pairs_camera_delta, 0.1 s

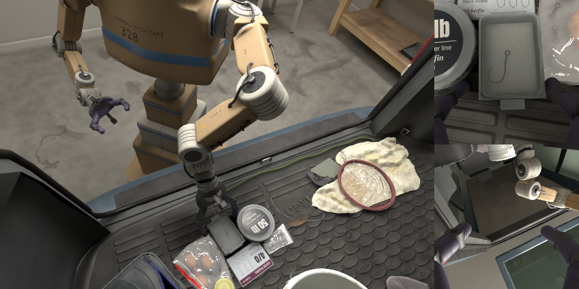R -320 -80 805, 64 41 -66, 68 -70 22, 85, tips 0 -51 146, 0 50 147. L 8 238 792, 23 84 49, -83 43 -36, 92, tips 0 54 146, 0 -54 147. Camera 800, 6 -57 -82

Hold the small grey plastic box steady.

R: position x=+0 y=+0 z=+0 rotation rx=-0.1 ry=+0.1 rz=-0.1 grip=+1 thumb thumb_x=+0 thumb_y=-1 thumb_z=+0 index index_x=+0 index_y=+0 index_z=+0 | L: position x=+0 y=+0 z=+0 rotation rx=-0.1 ry=+0.0 rz=+0.1 grip=+1 thumb thumb_x=+0 thumb_y=+0 thumb_z=+0 index index_x=+0 index_y=+0 index_z=+0
